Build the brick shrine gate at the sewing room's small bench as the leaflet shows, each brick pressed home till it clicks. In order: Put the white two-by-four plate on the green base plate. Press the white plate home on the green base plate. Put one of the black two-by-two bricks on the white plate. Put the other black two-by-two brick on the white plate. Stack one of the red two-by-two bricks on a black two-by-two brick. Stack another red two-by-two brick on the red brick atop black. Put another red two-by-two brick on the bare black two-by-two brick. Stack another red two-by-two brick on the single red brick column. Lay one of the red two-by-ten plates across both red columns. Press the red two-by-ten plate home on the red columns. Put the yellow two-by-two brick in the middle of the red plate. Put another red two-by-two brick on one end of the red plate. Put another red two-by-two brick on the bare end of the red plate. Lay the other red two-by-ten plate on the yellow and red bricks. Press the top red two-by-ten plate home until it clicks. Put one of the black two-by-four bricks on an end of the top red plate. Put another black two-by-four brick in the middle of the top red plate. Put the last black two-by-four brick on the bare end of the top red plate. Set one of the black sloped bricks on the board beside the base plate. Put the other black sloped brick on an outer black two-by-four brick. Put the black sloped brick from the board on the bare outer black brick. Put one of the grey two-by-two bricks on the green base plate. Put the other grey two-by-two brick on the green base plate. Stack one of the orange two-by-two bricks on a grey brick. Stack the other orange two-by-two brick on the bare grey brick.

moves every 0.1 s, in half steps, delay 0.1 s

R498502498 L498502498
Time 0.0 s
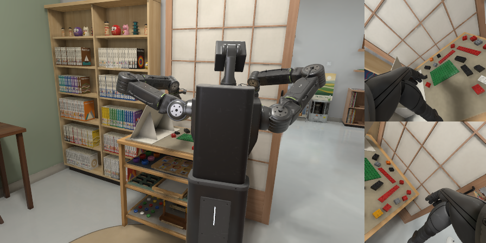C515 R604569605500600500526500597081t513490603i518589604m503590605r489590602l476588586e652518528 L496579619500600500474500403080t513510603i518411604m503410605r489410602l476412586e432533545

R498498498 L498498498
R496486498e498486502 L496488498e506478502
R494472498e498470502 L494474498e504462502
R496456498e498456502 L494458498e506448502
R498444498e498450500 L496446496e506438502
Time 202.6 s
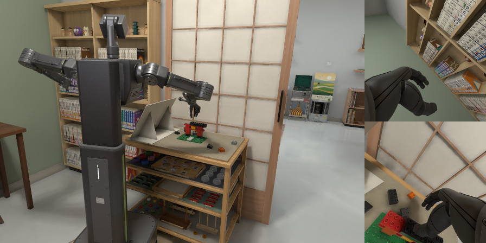C515 R523602682499600501561500579041t513513604i520566606m505566605r492533553l482533549e532549591 L281560706466571562534571438041t513488604i520434605m505434605r492467555l482467550e282508603

R473528570498546498500
R473546570500546498500r500501501
R473560570500546500500r500501501e432542598
R474574568500546500500
R476582567500544498500
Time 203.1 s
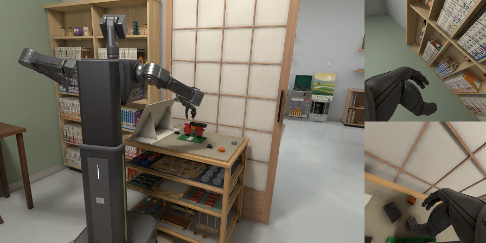C515 R517611698499600500584501554041t513513604i520566606m505566605r492534555l482533550e518559612 L281560706466571562534571438041t513488604i520434605m505434605r492467555l482467550e282508603

R476592559500540498500
R481586545500532498500
R488570527502520498500
R495546512502510498500
hold
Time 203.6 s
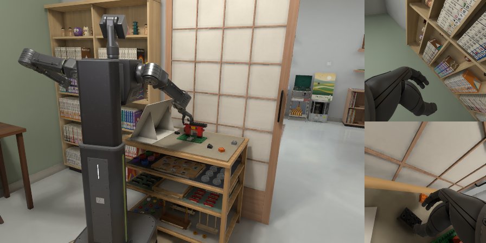C515 R513627708500600500594500534041t513513604i520566606m505566605r492534556l482533550e501565626 L280560707466571562534570438041t513488604i520434605m505434605r492467555l482467550e282508603

hold
hold
R502504498
hold
R502508496
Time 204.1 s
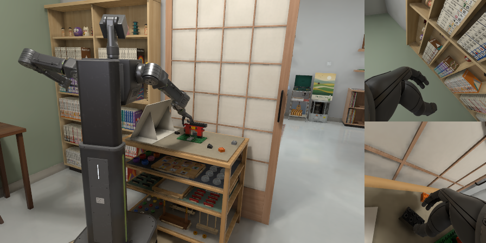C515 R513628708500600500594500534041t513513604i520566606m505566605r492534556l482533550e500566626 L280560706466571562534571438041t513488604i520434605m505434605r492467555l482467550e282508603

R502514494
R505530490
R505546488
R505552488
R505544492
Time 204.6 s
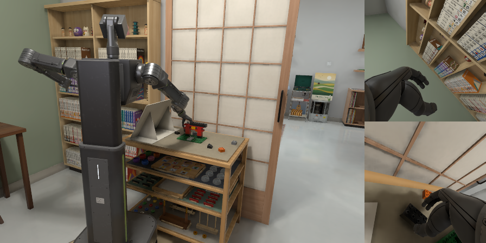C515 R514635706500600500594500534041t513513604i520566606m505566605r492534556l482533550e498568626 L281560706466571562534571438041t513488604i520434605m505434605r492467555l482467550e282508603

R502530494
hold
R502508498
hold
Rt500505500i500494500m500495500
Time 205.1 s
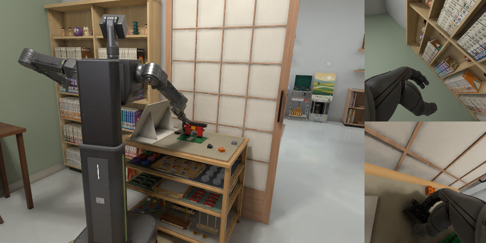C515 R514638706500600500594500534041t513513604i520566606m505566605r492534556l482533550e497569626 L280560706466571562534571438041t513488604i520434605m505434605r492467555l482467550e282508603

hold
Rt500505500i500494500m500495500
Rt500504500i500494500m500495500
Rt500504500i500494500m500495500
Rt500499500i500499500m500495500
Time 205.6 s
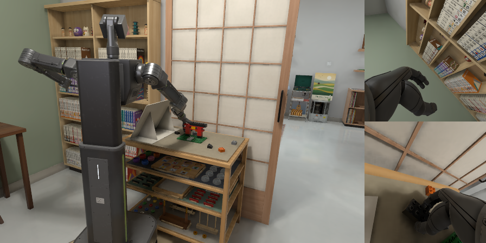C515 R514638706500600500594500534029t513517605i520558606m505559606r492534556l482533550e497569626 L281560706466571562534571438041t513488604i520434605m505434605r492467555l482467550e282508603

R500502498t500510498i500494498m500496498r500500499l500500499
Rt502522494i499489496m500492496r500500497l500500498
Rt503531489i498486495m500489495
Rt503529490r500500498l501500498
R502494498t503529490i498485496m499488496r500500498l501501498
R502482498r500500498
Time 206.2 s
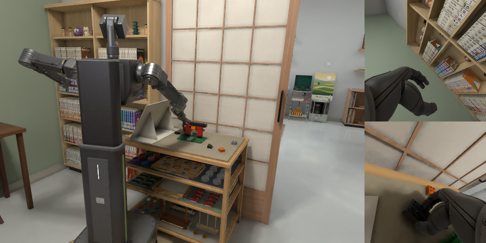C515 R514638706500600500594500534026t513519604i519557605m506558605r492534553l482533548e497569626 L280560706466571562534571438041t513488604i520434605m505434605r492467555l482467550e282508603

R502458494500496500500r500500498l500500498e537482486
R501428484500488500500
R500408470500476500500t503528490m500487495r500500498l500500498
R499400456500464500500
R497406448500456502500
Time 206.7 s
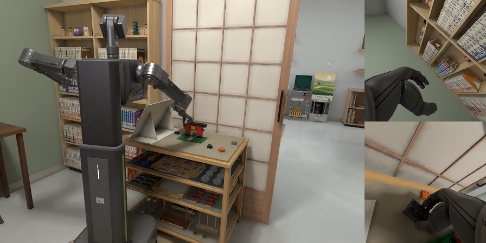C515 R514625703501600500591499542026t513519604i520557606m505558605r492534550l482534545e510565618 L280560707466571562534570438041t513488604i520434605m505434605r492467555l482467550e282508603

R498416444500454502500r500501498l500501498
R498430444500452502500
R498440444500452500500
R498452444500452500500e556448431
R498464444500452502500r499501499
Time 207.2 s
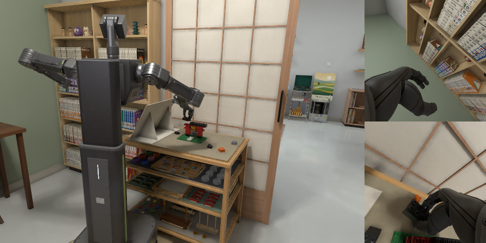C515 R513608691500600501571499571026t513519604i520557606m506558605r492535547l482535543e525556601 L281560706466571562534571438041t513488604i520434605m505434605r492467555l482467550e282508603

R497488446500454502500
R497516450500458502500
R498536462500468502500
R499544478
R501536490
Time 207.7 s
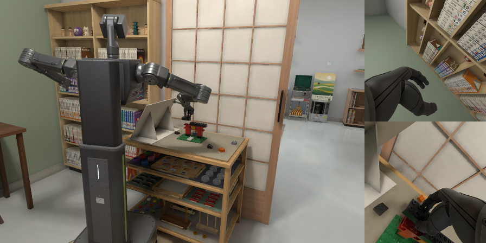C515 R513608682500600501548499588026t513519604i520557606m506558605r491535547l482535543e531551591 L281560706466571562534571438041t513488604i520434605m505434605r492467555l482467550e282508603

R500524496500498500500
hold
hold
hold
R502502496
R502502496500502502500
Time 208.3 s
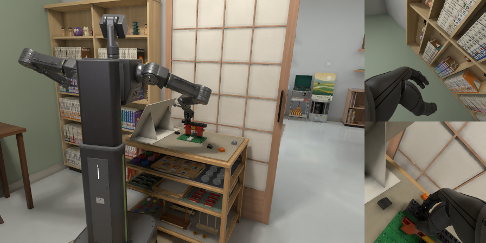C515 R513612681499600501545500589026t513519604i520557606m506558605r491535547l482535543e530552590 L281560706466571562534571438041t513488604i520434605m505434605r492467555l482467550e282508603

R504504496
R504506498
R504508498
R502508498
R502508498
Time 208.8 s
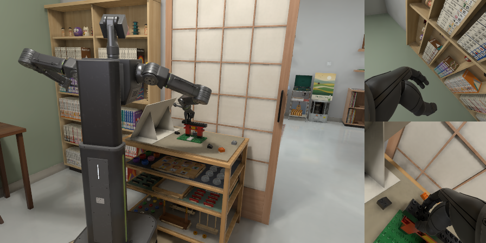C515 R514613680499600501546500589026t513519604i520557606m506558605r491535547l482535543e530552590 L281560706466571562534571438041t513488604i520434605m505434605r492467555l482467550e282508603

R504506498
R502504500
R502504502
R498504502
R496504500
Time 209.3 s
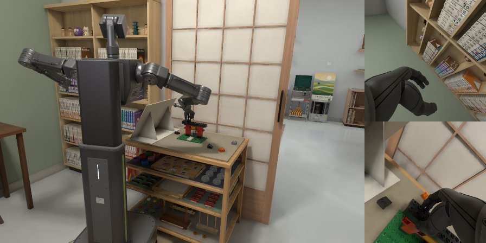C515 R514614681499600501546500589026t513519604i520557606m506557605r491535547l482535543e530552590 L281560706466571562534571438041t513488604i520434605m505434605r492467555l482467550e282508603

R496506496
R498506494
R500510496
R502516496t505528490m499487495r500501500
R502522498
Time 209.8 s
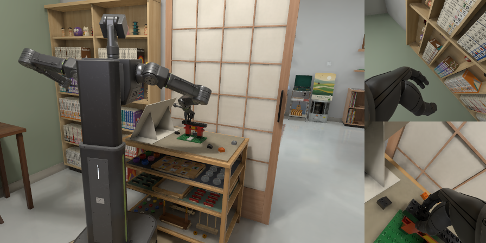C515 R514614680499600501546500589026t513519604i520557606m506558605r491535547l482535543e530552590 L281560706466571562534571438041t513488604i520434605m505434605r492467555l482467550e282508603

R500526498500500500500
hold
hold
R500510498t502528490
R500500498
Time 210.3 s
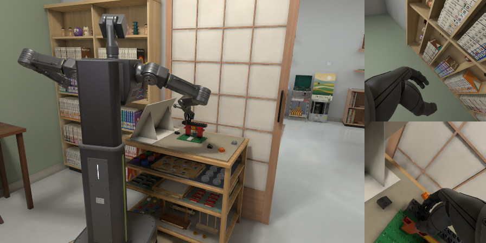C515 R514615680499600501546499589026t513519604i520557606m505557605r491536547l482535543e530553590 L280560706467571562534571438041t513488604i520434605m505434605r492467555l482467550e282508603

R500500498
hold
hold
hold
hold
Rt502522494i499488497m499490497
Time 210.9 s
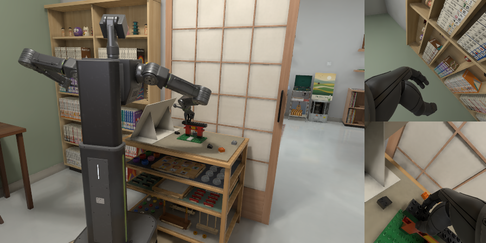C515 R514614680499600501546500589027t512518604i520558606m505558605r491536547l482535543e530553590 L281560706466571562534571438041t513488604i520434605m505434605r492467555l482467550e282508603

Rt501507499i500496499m500497499
Rt500499500i500501500m500501500
R500502498t500499500
Rt500499500i500502500m500502500
Rt500498500i500502500m500502500
R500500498t500497500i500503500m500503500
R500490498500498500500t500494500i500507500m500506500r500499504l500499503
R500476500500494500500t500496500i500505500r500499503
